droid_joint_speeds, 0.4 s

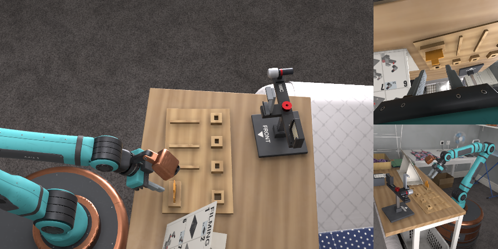R joints 8 -33 134 1 41 -2, 455 -53 128, 61 -8 -79, 12 99 0, 48. Camera 502 -669 1482, 4 51 -86, 99 -11 -2

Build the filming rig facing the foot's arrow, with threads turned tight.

[0.00, 0.13, 0.06, 0.00, -0.19, 0.00, 0.56]
